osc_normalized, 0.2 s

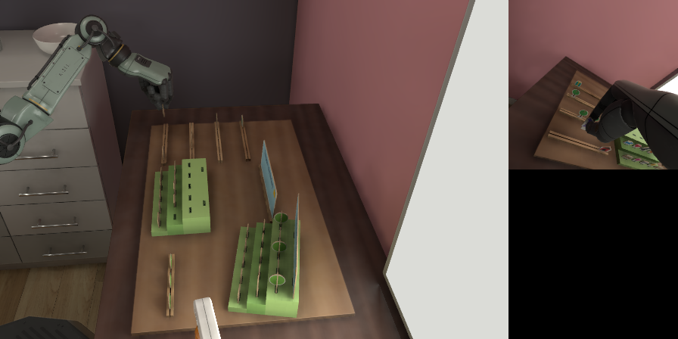R 631 -112 127, 9 -10 -99, 50 -85 13, 0, tips 20 48 148, 23 63 150, 8 52 79, -13 49 71. Base. Camera -143 -947 797, 65 43 -63, 58 -82 3

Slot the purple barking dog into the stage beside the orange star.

[-0.204, -0.216, 0.020, 0.000, 0.000, 0.000, 0.99, 0.000, 0.000, 0.000, 0.000, 0.000, 0.000, 0.000, 0.001, -0.015, 0.000, 0.005, -0.012, 0.000, 0.000, 0.000]
